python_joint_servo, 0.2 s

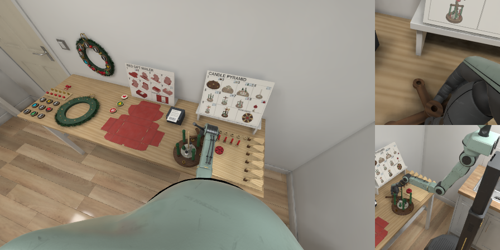R joints -4 17 72 7 -58 26, 682 109 34, -8 38 -92, 95 -26 -19, 13, tips 19 34 149, 20 78 150, 8 52 82, -13 49 72. Torso joints 784. Base. Camera 100 22 936, 57 18 -80, 30 -95 0
arm.servo_j([-0.075, 0.302, 1.262, 0.124, -1.019, 0.459])
arm.gripper.move(0.013)
arm.move_thumb(0.019, 0.034, 0.149)
arm.move_index(0.020, 0.078, 0.150)
arm.move_middle(0.008, 0.052, 0.082)
arm.move_ring(-0.013, 0.049, 0.072)
torso.move(0.784)
base.move(0.000, 0.000, 0.000)

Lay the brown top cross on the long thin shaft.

arm.servo_j([-0.075, 0.300, 1.289, 0.122, -1.043, 0.463])
arm.gripper.move(0.000)
arm.move_thumb(0.020, 0.044, 0.147)
arm.move_index(0.021, 0.068, 0.148)
arm.move_middle(0.008, 0.052, 0.078)
arm.move_ring(-0.013, 0.050, 0.069)
